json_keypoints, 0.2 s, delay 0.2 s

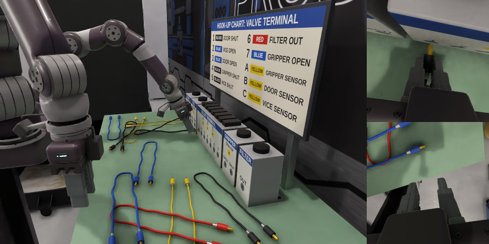R 250 -432 164, 0 0 -100, -18 -98 0, 30. L 610 97 52, 41 0 -91, -1 -100 -1, 15. Base. Camera 345 -841 448, 23 91 -35, 97 -25 -1
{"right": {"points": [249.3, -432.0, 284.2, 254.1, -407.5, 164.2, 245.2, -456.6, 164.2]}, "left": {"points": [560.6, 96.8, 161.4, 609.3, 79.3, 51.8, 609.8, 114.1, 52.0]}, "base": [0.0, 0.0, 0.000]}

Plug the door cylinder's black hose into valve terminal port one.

{"right": {"points": [249.5, -431.9, 284.2, 254.2, -407.4, 164.2, 245.3, -456.5, 164.2]}, "left": {"points": [570.4, 96.9, 161.3, 619.4, 86.8, 51.7, 619.7, 106.8, 51.8]}, "base": [0.1, 0.0, 0.000]}
